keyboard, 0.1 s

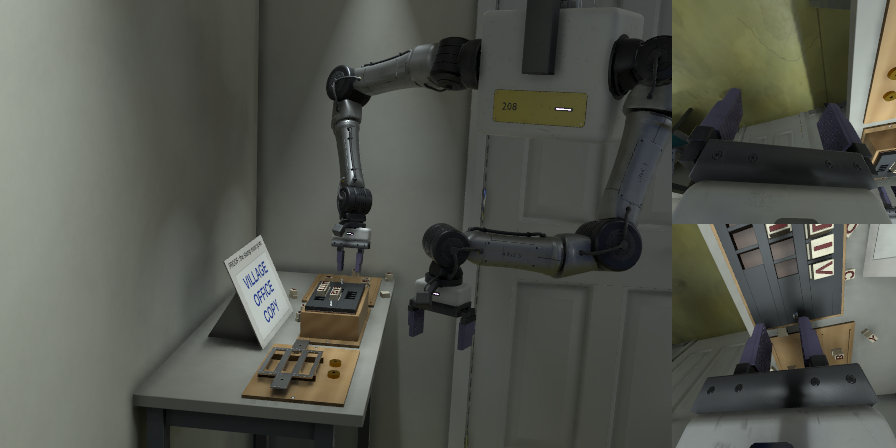R 52 492 1915, -4 98 -19, -98 -1 19, 36. L 212 474 1352, 0 100 0, -79 0 62, 94. Base. Camera 612, 1 19 98, 100 -3 0

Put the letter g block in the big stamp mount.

R> d7 f5 w12 k1
